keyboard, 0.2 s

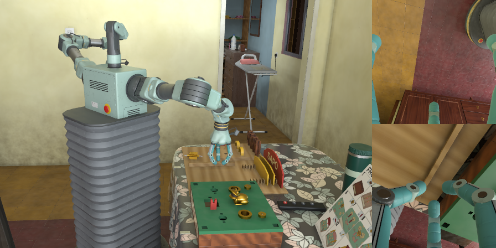R 153 596 1342, -1 100 3, 5 3 -100, 26, tips 0 -21 147, 18 11 147, -18 10 146. L -465 399 2140, 0 100 0, 73 0 -68, 142, tips 0 82 147, 71 -41 147, -71 -41 147. Base. Camera 737, 0 30 95, 100 -1 0

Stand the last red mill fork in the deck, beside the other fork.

R> d8 f4 w55 l1 x1
